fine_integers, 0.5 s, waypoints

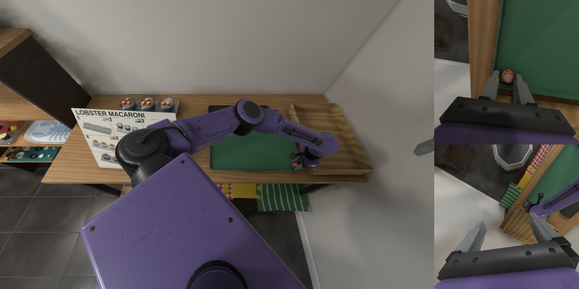R 468 -161 1277, 0 0 -100, 0 100 0, 94. L 571 -10 840, 0 0 -100, 66 75 0, 33. Base. Head 49 60. Camera 94 50 1512, 33 37 -87, 75 -66 0
46765,-16081,127741,-26,31408,13,9400,57113,-960,83999,-11144,-29326,-52,3335,0,0,0,8491,10497

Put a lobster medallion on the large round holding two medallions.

46764,-16083,127739,-25,31407,13,9400,57124,-970,83980,-11140,-29340,-50,1835,30,0,4,8464,10492
